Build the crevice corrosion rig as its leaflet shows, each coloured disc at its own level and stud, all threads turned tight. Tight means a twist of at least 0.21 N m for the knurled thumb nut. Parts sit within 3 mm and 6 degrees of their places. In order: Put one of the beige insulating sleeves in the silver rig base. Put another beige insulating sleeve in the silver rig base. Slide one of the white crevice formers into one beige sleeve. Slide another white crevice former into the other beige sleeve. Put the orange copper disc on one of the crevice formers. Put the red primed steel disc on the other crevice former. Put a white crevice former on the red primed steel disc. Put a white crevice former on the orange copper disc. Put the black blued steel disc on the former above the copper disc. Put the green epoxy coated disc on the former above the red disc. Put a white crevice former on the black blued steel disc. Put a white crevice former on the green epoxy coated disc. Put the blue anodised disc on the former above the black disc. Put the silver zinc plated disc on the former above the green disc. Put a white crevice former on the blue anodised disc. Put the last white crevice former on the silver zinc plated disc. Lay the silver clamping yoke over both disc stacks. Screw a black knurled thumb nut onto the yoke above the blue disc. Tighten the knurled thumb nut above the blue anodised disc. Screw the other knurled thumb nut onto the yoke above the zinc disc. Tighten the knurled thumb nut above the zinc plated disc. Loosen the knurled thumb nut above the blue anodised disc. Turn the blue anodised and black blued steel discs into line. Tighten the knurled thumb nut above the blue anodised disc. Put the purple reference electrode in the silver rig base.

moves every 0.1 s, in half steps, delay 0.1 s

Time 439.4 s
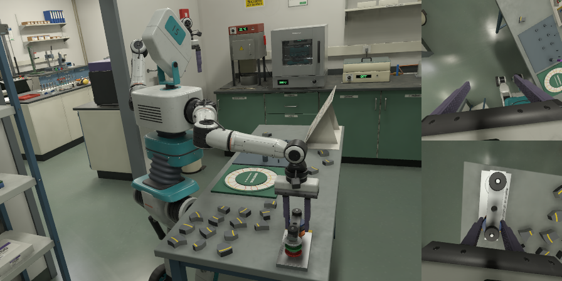C519 R551664484499600500408499538049e485587517 L465564749500600500572500431128e400523721

R502500501498480499500
R502500501501480498500
R502500501501480498500
R500500500500480500500
R500500500500478500500
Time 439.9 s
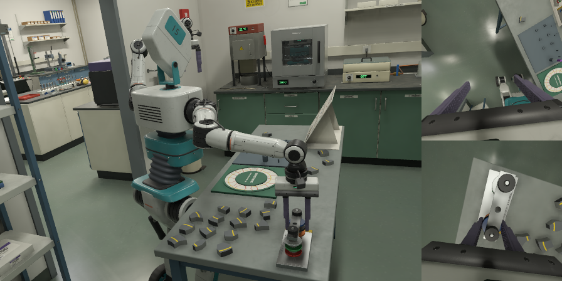C519 R551664484500600500402500522049e485587517 L464564749500600500572500431128e400523721

R500500500500478500500
R500500500500480500513
hold
hold
hold
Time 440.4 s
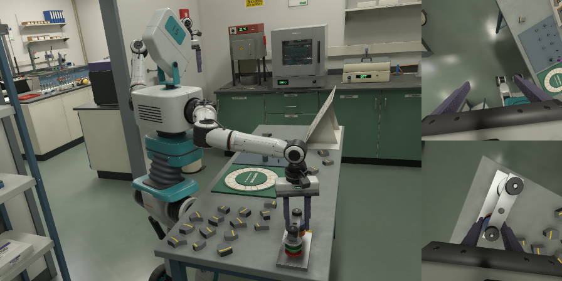C519 R551664484500600500401500510049e485587517 L464564749500600500572500431128e400523721

hold
hold
hold
hold
R500490500
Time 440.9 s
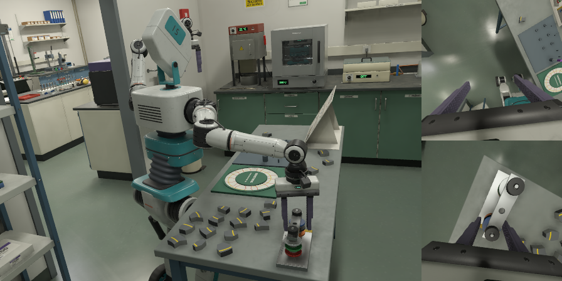C519 R551664484500600500400500508062e485587517 L465564749500600500572500431128e400523721

R500478500
R500464500e496494501
R500454500e493486502
R500454500e495478503
R500460500e499482502
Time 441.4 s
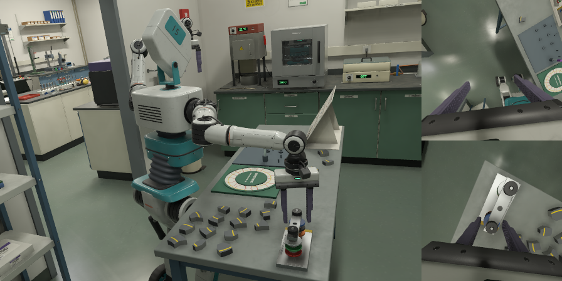C519 R551655484500600500400500508062e484584517 L465564749500600500572500431128e400523721

R502474501
R500488500
R500496500
hold
R500500500501500498491
